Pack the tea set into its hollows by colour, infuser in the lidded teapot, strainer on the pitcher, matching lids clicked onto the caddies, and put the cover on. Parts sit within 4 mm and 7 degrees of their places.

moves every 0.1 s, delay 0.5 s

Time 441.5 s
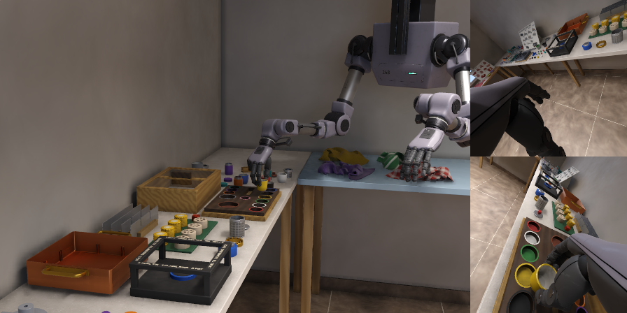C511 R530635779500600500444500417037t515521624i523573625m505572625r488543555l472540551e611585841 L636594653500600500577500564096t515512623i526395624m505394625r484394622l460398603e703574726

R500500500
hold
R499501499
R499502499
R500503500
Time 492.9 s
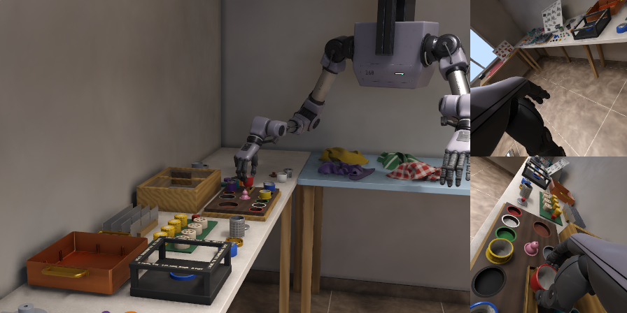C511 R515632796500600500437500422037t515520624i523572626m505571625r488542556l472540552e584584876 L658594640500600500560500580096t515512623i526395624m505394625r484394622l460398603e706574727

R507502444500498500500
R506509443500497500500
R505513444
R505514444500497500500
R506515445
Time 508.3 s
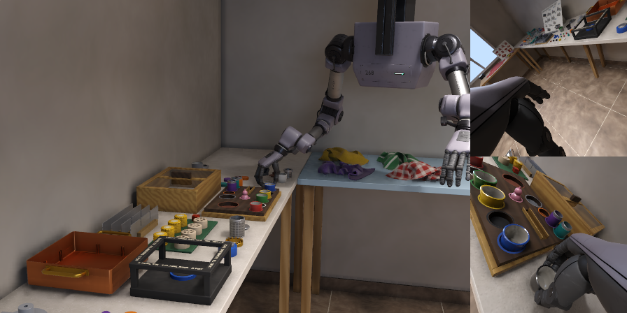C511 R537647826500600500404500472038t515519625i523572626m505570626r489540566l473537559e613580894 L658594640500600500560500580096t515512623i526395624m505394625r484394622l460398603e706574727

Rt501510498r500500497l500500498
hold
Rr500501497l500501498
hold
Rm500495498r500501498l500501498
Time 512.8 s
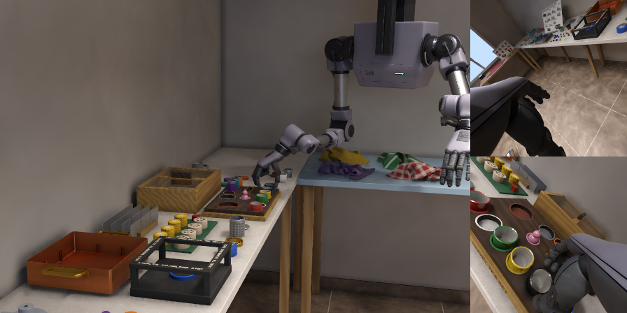C511 R535634794500600499400499494059t515509624i524583626m505582626r489541561l473538556e619593853 L658594640500600500560500580096t515512623i526395624m505394625r484394622l460398603e706574727

R515503557501519500500
R515503556501518500500
R515504557501519499500
R515504556500519499500
R514505555500518500500
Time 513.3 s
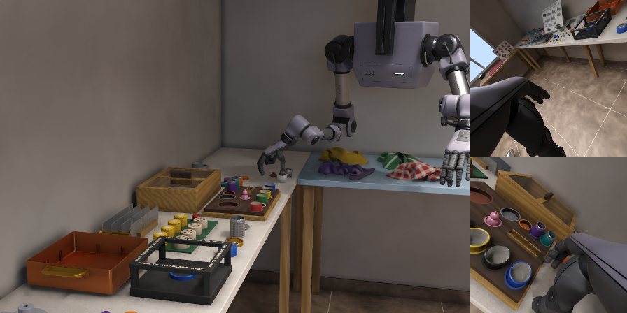C511 R542632819499600499402500522060t515509624i524585626m505584626r489540566l473537559e625588875 L658594640500600500560500580096t515512623i526395624m505394625r484394622l460398603e706574727

R514509553500517500500
R513512547501515500500
R509513532501511500500
R505513517500506500500
R501508505
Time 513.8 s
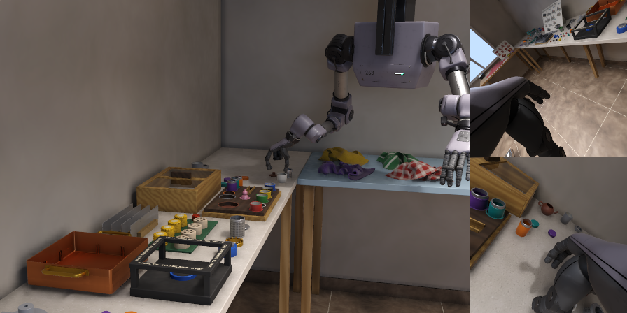C511 R550634849500600500415500553060t515509624i524585626m505584626r489540566l473537559e624575900 L658594640500600500560500580096t515512623i526395624m505394625r484394622l460398603e706574727

R500503501
hold
R500500500
R500501500t500502500m500498500
R500508500t500505500i500496500m500495500
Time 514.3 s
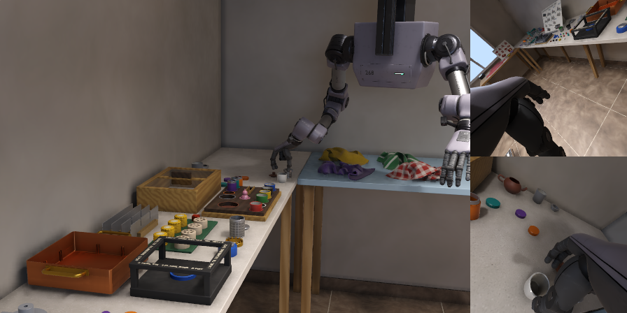C511 R555640866499600500428500569060t515509624i524585626m505584626r489540566l473537559e623566910 L658594640500600500560500580096t515512623i526395624m505394625r484394622l460398603e706574727

R501516500t500509500i499493500m500491500
R501517500t500511500i499490500m500490500
R501514499t500511500i499489500m500489500
R499508500t500510500m500494500
R500503500t500497500i500497500m500500499
Rt501503499i500497499m500497499
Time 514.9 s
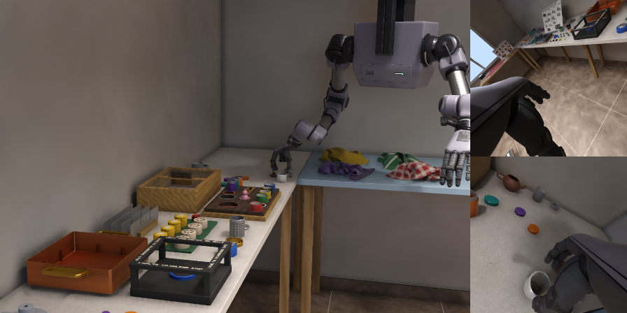C511 R555643866500600500427500569051t515514624i524581626m505579626r489540566l473537559e623568908 L658594640500600500560500580096t515512623i526395624m505394625r484394622l460398603e706574727

Rt501508498i500496499m500495498r500500497l500500498
Ri500497499m500496499
Rt500506499m500497499r500500497l500500497
R500499500r500500497
R500494500l500500498
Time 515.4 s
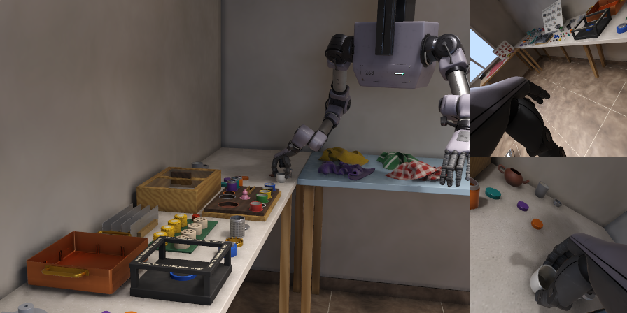C511 R555647866500600500427500569039t515518625i523572626m505573625r489540566l473537559e625569906 L658594640500600500560500580096t515512623i526395624m505394625r484394622l460398603e706574727

R500485500r500501497l500501498
R499471500
R499460498
R496459487500496500500l500501499
R493465473500492499500t500507499r500501499
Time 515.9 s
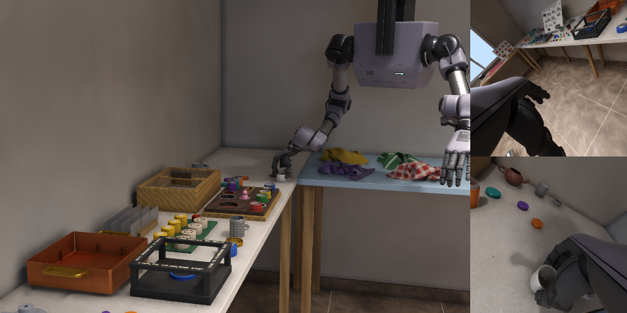C511 R555647866500600500427500569038t515519624i523572625m505572625r489540561l473537556e624569907 L658594640500600500560500580096t515512623i526395624m505394625r484394622l460398603e706574727

R489477458501488499500t500508498m500496499r500501498l500501498
R487488449500485500500i500496499
R487497446500484500500t501508499r500501498l500501498
R486499446500484500500
R485500445500484500500
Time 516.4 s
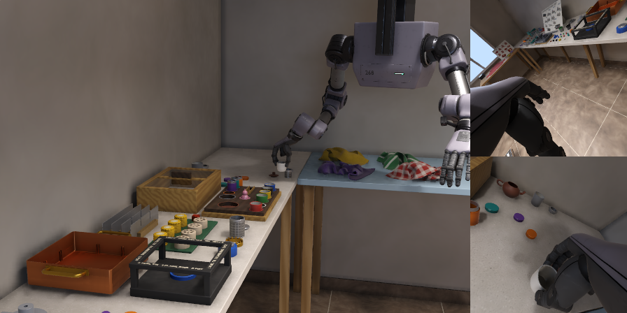C511 R554630863499600500425500566038t515519624i523572625m505572625r488541559l473539554e620566911 L658594641500600500560500580096t515512623i526395624m505394625r484394622l460398603e706574727

R486500445500483501500
R487501447500484501500
R486500446499484500500
R485500445499483500500
R486500446500483500500
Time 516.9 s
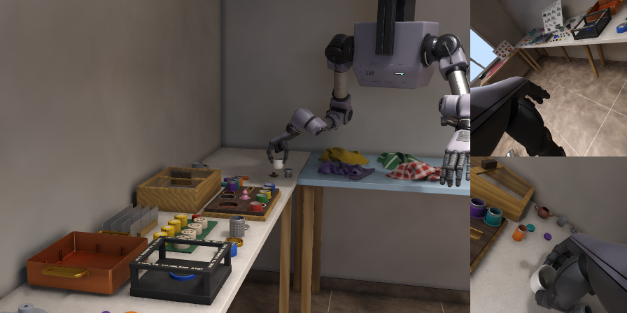C511 R546625833500600500409500541037t515520624i523572625m505572625r488543556l472540551e624585883 L658594640500600500560500580096t515512623i526395624m505394625r484394622l460398603e706574727

R487501447500484500500
R486500445499484500500
R486500447499484500500
R487500448499484500500
R487500447499484500500
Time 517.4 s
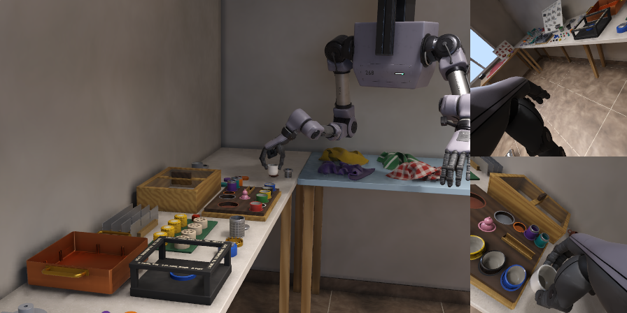C511 R539625805500600501401500513037t515520624i523572625m505572625r488543556l472540551e622592857 L658594640500600500560500580096t515512623i526395624m505394625r484394622l460398603e706574727

R486500446499484500500
R486501447500484500500
R486504448500484500500
R488511453499486500500
R490519459499488500500
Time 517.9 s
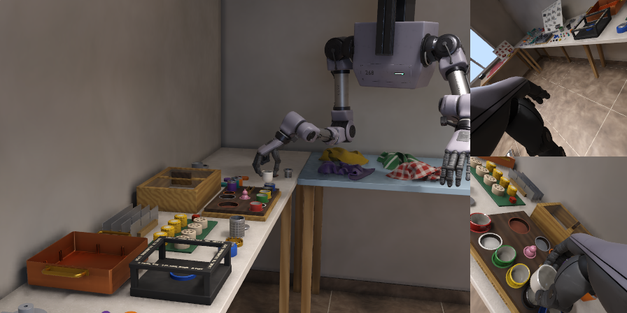C511 R533626780500600500401500486037t515520624i523572625m505572625r488543556l472540551e614592836 L658594640500600500560500580096t515512623i526395624m505394625r484394622l460398603e706574727

R494525476499493500500
R498526493
R500524502
R500520502
R500514500
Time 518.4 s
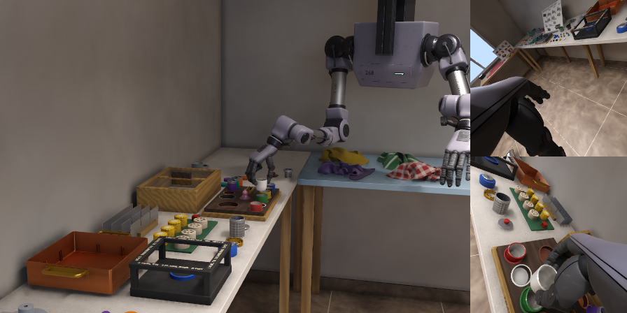C511 R526629753500600501409501459037t515520624i523572625m505572625r488543556l472540551e603588819 L658594640500600500560500580096t515512623i526395624m505394625r484394622l460398603e706574727

R500511500
R500507501
R500505501
hold
hold
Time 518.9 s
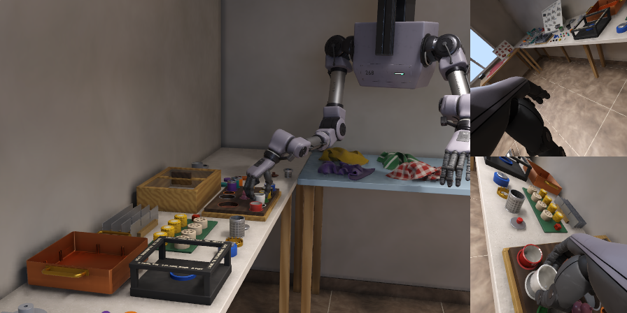C511 R524640749500600500410500456037t515520624i523572625m505572625r488543556l472540551e602588819 L658594640500600500560500580096t515512623i526395624m505394625r484394622l460398603e706574727

hold
Rt500504500i500498500m500498500
R500501500t501500500i500499500m500499500
Rt500499500i500501500m500501500
hold
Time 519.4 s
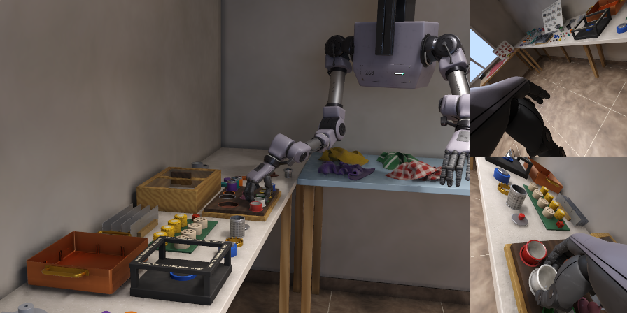C511 R525643749500600500410500456037t515520624i523572625m505572625r488543556l472540551e602588819 L658594640500600500560500580096t515512623i526395624m505394625r484394622l460398603e706574727

Rt500499500i500502500m500502500
R500499500
R500494500t500496500i500505500m500505500
R500486501t500494500i501507500m500507500r500498504l500499504
R499473504t500496500r500497506l501498505
R497465510500501500500t500498500r500497507l501498506
R494470526500503500500r500499506l500499504
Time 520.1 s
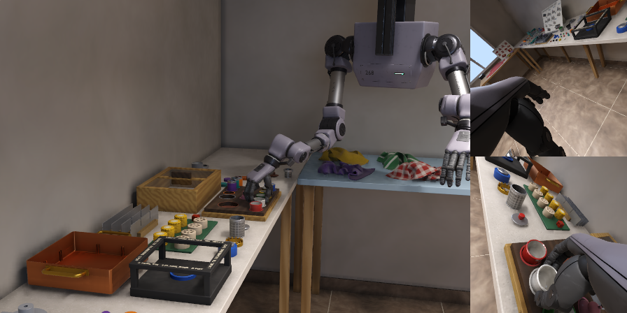C511 R525643749500600500410500456041t515518624i523573625m505574625r488543556l472540551e602588819 L658594640500600500560500580096t515512623i526395624m505394625r484394622l460398603e706574727

R490480543500505500500i500501500l500500503
R489490554501506500500
R488495555501506500500r500500501
R488497554500506500500
R488498554500507500500
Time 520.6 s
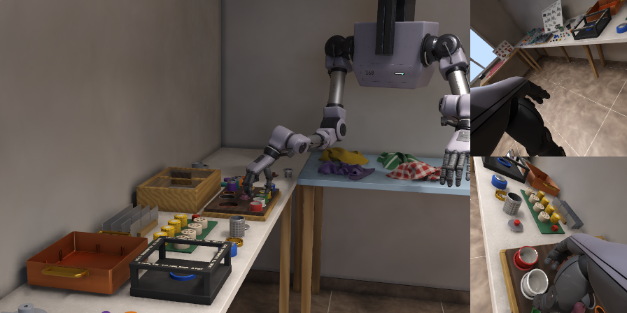C511 R524631752500600500410500457053t515513624i524580625m505581625r489540563l473538557e602589822 L658594640500600500560500580096t515512623i526395624m505394625r484394622l460398603e706574727

R488499554500507500500
R488499554501506500500
R488498554501506500500
R488498554500506500500
R488499554500506500500
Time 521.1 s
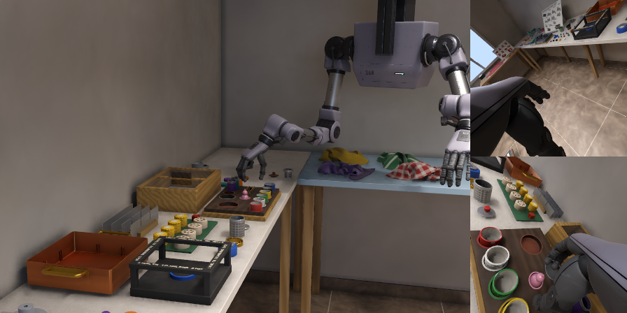C511 R517627782500600500405499468054t515512624i524581625m505581625r489540566l473538559e598592847 L658594640500600500560500580096t515512623i526395624m505394625r484394622l460398603e706574727

R487500555500506500500
R487501555500507500500
R488504552500506500500
R491513543500505500500
R493521532500504500500
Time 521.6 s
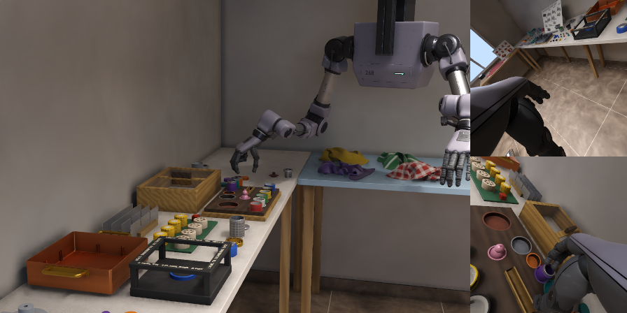C511 R512626807500600500403499477054t515512624i524581625m505581625r489540566l473538559e588584879 L658594640500600500560500580096t515512623i526395624m505394625r484394622l460398603e706574727

R497522516
R499518507
R500510500
hold
hold
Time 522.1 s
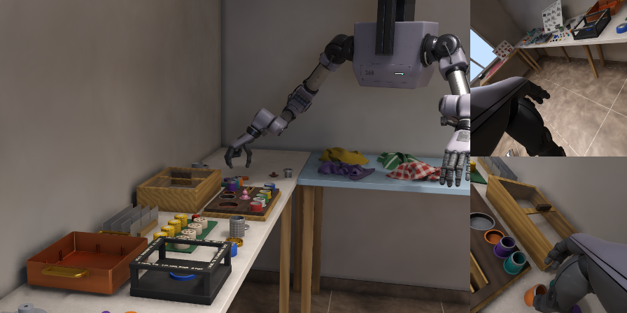C511 R506630833499600500401499488054t515512624i524581625m505581625r489540566l473538559e578565903 L658594641500600500560500580096t515512623i526395624m505394625r484394622l460398603e706574727

hold
R500510500t500504500i500497500m500496500
R500520500t500507500i499493500m500493500
R501522499t500510500i499490500m500490500
R501517499t500511500i499489500m500489500
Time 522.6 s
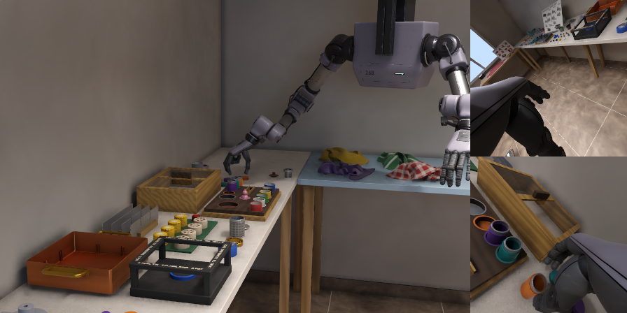C511 R506636836499600500401499489054t515512624i524581625m505581625r489540566l473538559e581568901 L658594640500600500560500580096t515512623i526395624m505394625r484394622l460398603e706574727

R500509500t500511500i499489500m500489500
Rt500503500i500498500m500499500
Rt501503499m500499499
R501502501t501509498i500498499m500497498r500500497l500500498
Rt501510498i500496499m500495498
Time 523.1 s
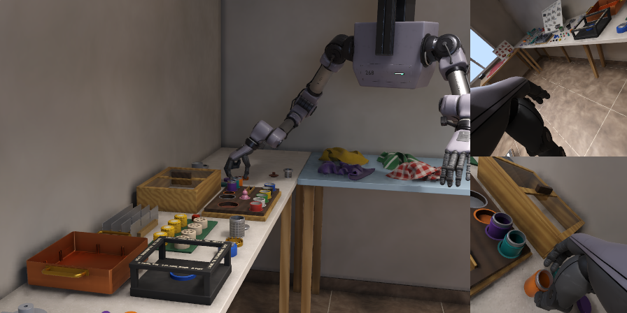C511 R506644835500600500401500489034t515522625i523571625m505571626r489540566l473538559e585573896 L658594640500600500560500580096t515512623i526395624m505394625r484394622l460398603e706574727

Rt501511498i500494499m500494499r500500497l500500497
R500500500m500494499r500500497
R500495500l500500498
R500487500r500500497l500500498
R499473501
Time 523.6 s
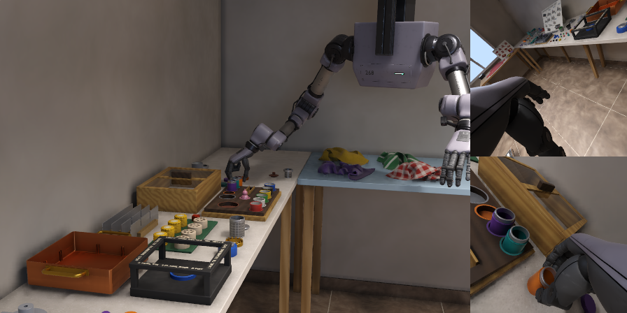C511 R506644836499600500401499489032t515523625i523570625m505569625r489540564l473538558e585574896 L658594640500600500560500580096t515512623i526395624m505394625r484394622l460398603e706574727

R499461500r500501497l500501498
R499453497
R498454491500499499500r500501498l500501498
R495466475500497499500
R491480460501495499500t500511498r500501499l500501498
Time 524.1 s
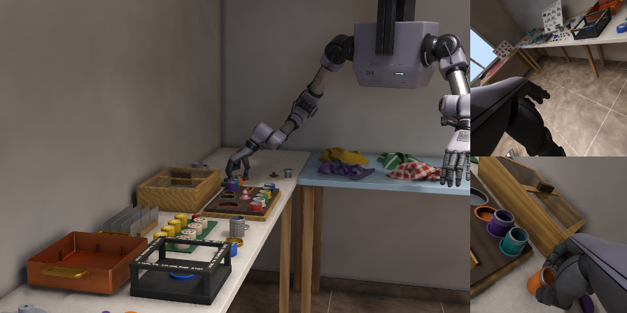C511 R506641836499600500401499489031t515523625i522569625m505569626r489540560l473538555e582570899 L658594640500600500560500580096t515512623i526395624m505394625r484394622l460398603e706574727

R491491448500495500500
R490496446500494500500
R490500448500494500500m500494498r500501499
R489503448500494500500
R490509450500494501500
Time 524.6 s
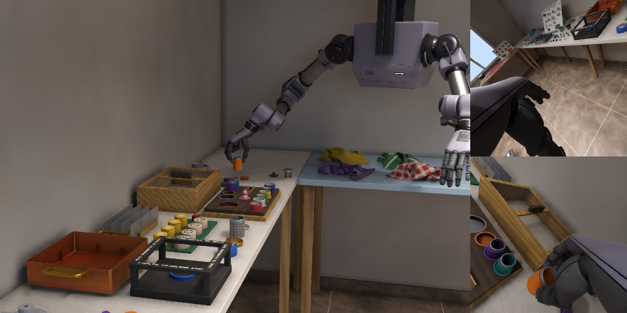C511 R504620829500600500401500486031t515523625i522569625m505569626r488541557l473539552e572563900 L658594641500600500560500580096t515512623i526395624m505394625r484394622l460398603e706574727

R491517456500495501500
R495529471500497500500
R498536488
R500532500
R500520502500500501500
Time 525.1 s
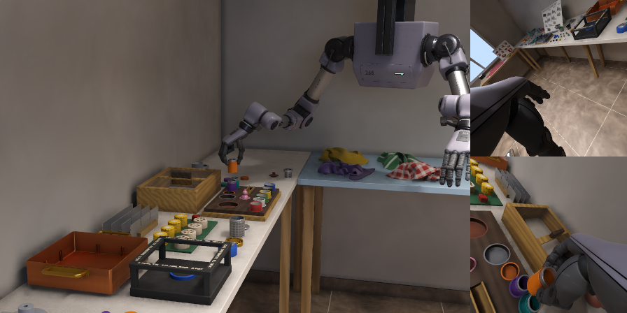C511 R498620802500600500403500476031t514523625i522569625m505569626r488543556l472540551e577584865 L658594640500600500560500580096t515512623i526395624m505394625r484394622l460398603e706574727

R500509501
R500503501
hold
Rt502511498
hold
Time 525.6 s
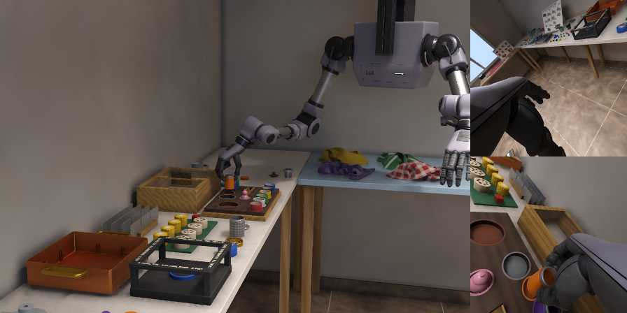C511 R497634792501600500404501472031t514523625i522569625m505569626r488543556l472540551e581588853 L658594641500600500560500580096t515512623i526395624m505394625r484394622l460398603e706574727

R499501501
R499502501
R499503501
R500505500
R500506500
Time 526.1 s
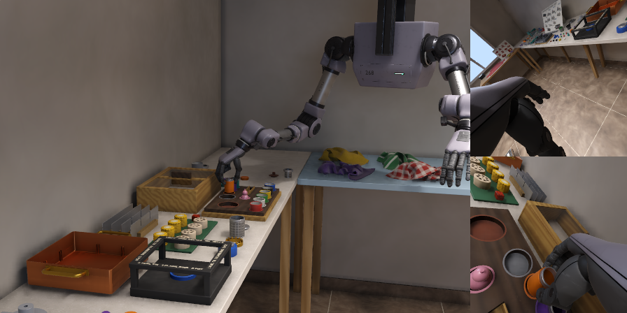C511 R497635792500600500404500472031t515523625i522569625m505569626r488543556l472540551e581588853 L658594640500600500560500580096t515512623i526395624m505394625r484394622l460398603e706574727

R500506500
R500506500
R500506500
R500506500
R500505500
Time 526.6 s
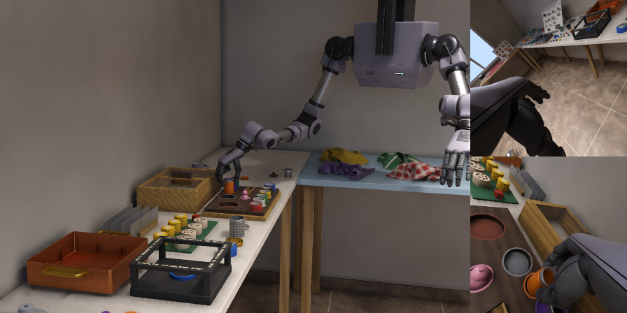C511 R496637792500600500404500472031t515523625i522569625m505569626r488543556l472540551e581588853 L658594640500600500560500580096t515512623i526395624m505394625r484394622l460398603e706574727

R500503500
hold
R500500500
hold
hold
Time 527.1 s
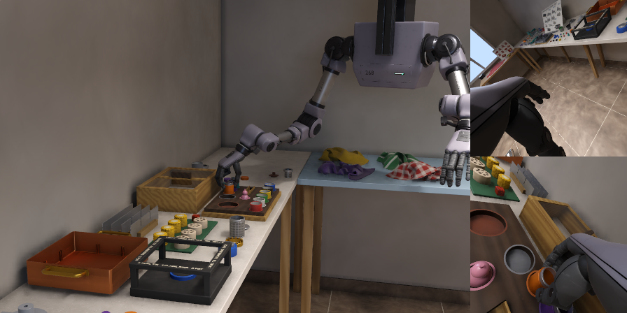C511 R496640792500600500404500472031t515523625i522569625m505568626r488543556l472540551e582588852 L658594640500600500560500580096t515512623i526395624m505394625r484394622l460398603e706574727

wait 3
R500501501t500507499i500497499m500497499
Rt500501500i500499500m500499500
Rt500499500i500501500m500501500
hold
Rt500499500i500501500m500501500
R501500500i500501500m500501500
R500494500t500496500i500504500m500504500
R500485500t500494500i501507500m500508500r500498504l500499503
R499469500t500491500i501510500m500511500r500497506l501498505
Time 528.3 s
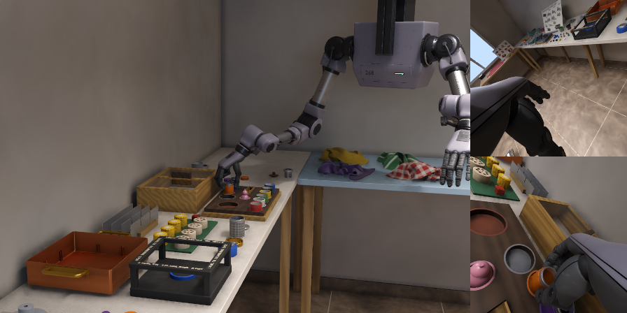C511 R496641792500600500404500472035t515521625i523571626m505570626r488543556l472540551e582588852 L658594640500600500560500580096t515512623i526395624m505394625r484394622l460398603e706574727

R498459503t500490500i501510500m500511500r500498508l501498506
R490462518500501500500t500490500i501511500m500511500l500499505
R481474534500503500500t500489500i501511500m500511500r500500504
R474486546500504500500t500489500i501511500m500511500l500500502
R472493549500505500500t500490500i501509500m500510500
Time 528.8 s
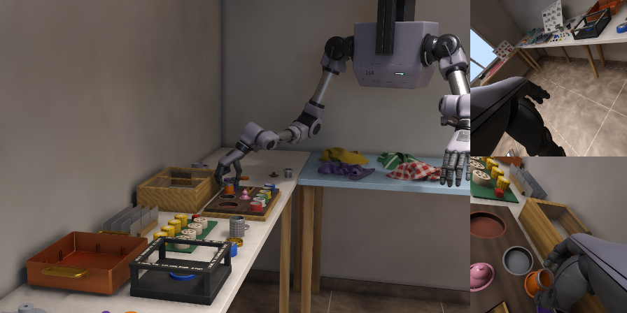C511 R496632792500600500404500472052t515513625i523580626m505580626r489540560l473538555e581588854 L658594640500600500560500580096t515512623i526395624m505394625r484394622l460398603e706574727

R472498550500505499500t500495499m500506499
R472500550500505500500
R472500550500505500500
R473501550500504500500
R472501551500504500500
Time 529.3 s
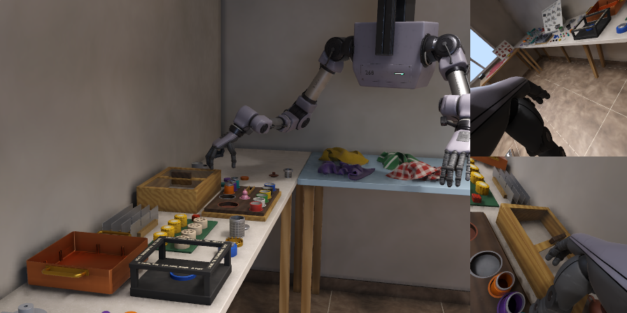C511 R487622810499600500403500477083t515498625i525595626m505595626r489540565l473537559e569578873 L658594640500600500560500580096t515512623i526395624m505394625r484394622l460398603e706574727

R472500550500505500500
R472500550500505500500
R472502550500505501500
R472505549500505501500
R474511547500504500500
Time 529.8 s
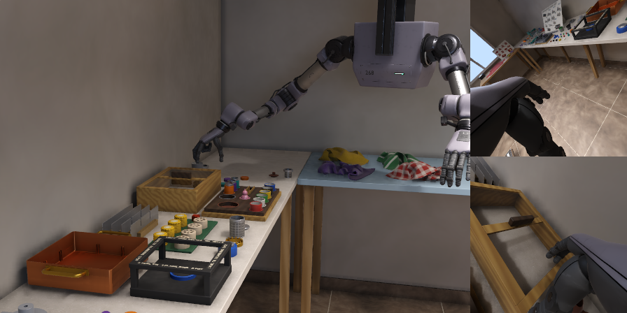C511 R472622836500600500401500485087t515496624i525598626m505598625r489540566l473537559e559560892 L658594640500600500560500580096t515512623i526395624m505394625r484394622l460398603e706574727

R481523533500503500500
R490535518
R498534505
R500524500
R500512499
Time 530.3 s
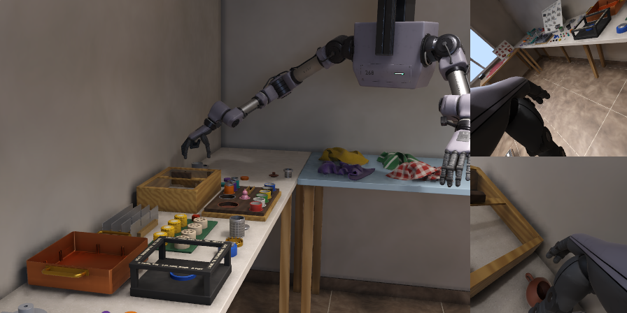C511 R458624861500600500400500493087t515496624i525598626m505598625r489540566l473537559e554551896 L658594640500600500560500580096t515512623i526395624m505394625r484394622l460398603e706574727

hold
hold
hold
R500512500500501500500t500503500m500498500
R500524499t500507500i500496499m500494500
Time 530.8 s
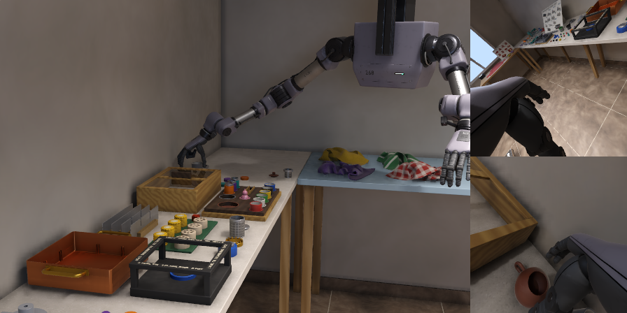C511 R455637866500600499400500495087t515496624i525598626m505598625r489540566l473537559e555561885 L658594640500600500560500580096t515512623i526395624m505394625r484394622l460398603e706574727

R501527497500501500500t500510500i499492499m500491500
R500521498t500511500i499490500m500490500
R499512500t500511500i499490500m500489500
Rt500500501m500500501
R501502501t501506500i500499500m500499500
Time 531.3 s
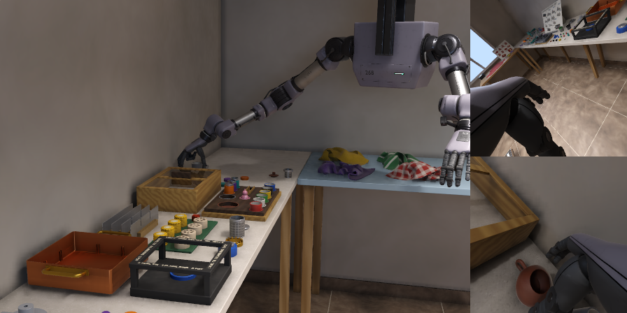C511 R455642866500600499400500496082t515499624i525596626m505596625r489540566l473537559e555564880 L658594641500600500560500580096t515512623i526395624m505394625r484394622l460398603e706574727

Rt501514500i500499500m500498499r500500498l500500498
Rt501520499i500495500m500494499r500500497
Ri500493500m500493499l500500497
Ri499492500m500492499r500500497
Rr500500497l500500498
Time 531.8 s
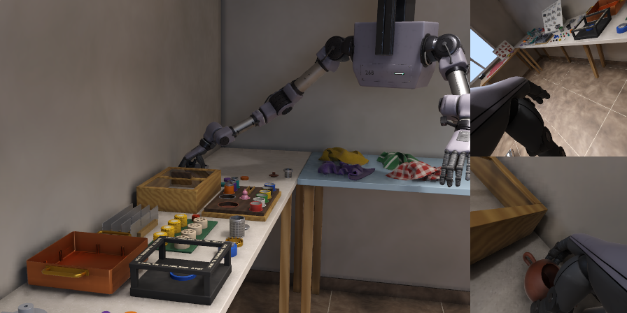C511 R455648866500600500400500496069t515504624i524587625m505588625r489540566l473537559e554566873 L658594640500600500560500580096t515512623i526395624m505394625r484394622l460398603e706574727

R500499500l500500498
R500494500r500501497l500500498
R500486500
R499471501r500501497l500501498
R498457501
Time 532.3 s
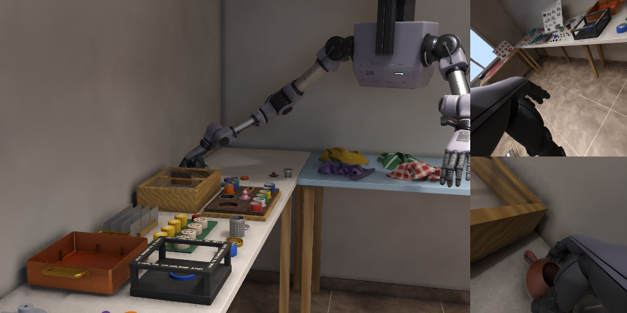C511 R455648866500600500400500496067t515506624i524588625m505588625r489540561l473537555e554566873 L658594640500600500560500580096t515512623i526395624m505394625r484394622l460398603e706574727

R499448501
R501447497500500500500r500501499l500501499
R507457480
R513471463
R518485451r500501499l500501499
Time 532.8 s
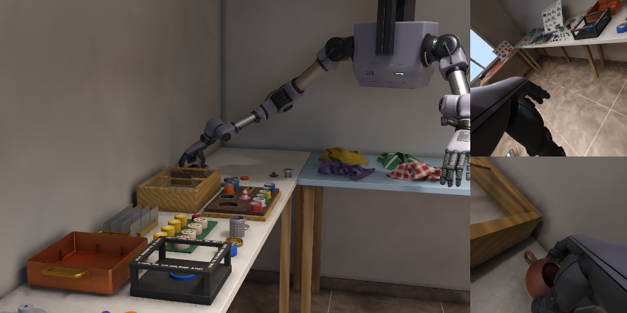C511 R455634866500600500400500496067t515506624i524588625m505588625r488541557l473538553e555561885 L658594640500600500560500580096t515512623i526395624m505394625r484394622l460398603e706574727

R518493449
R519497446
R518499448
R518500448
R518501447
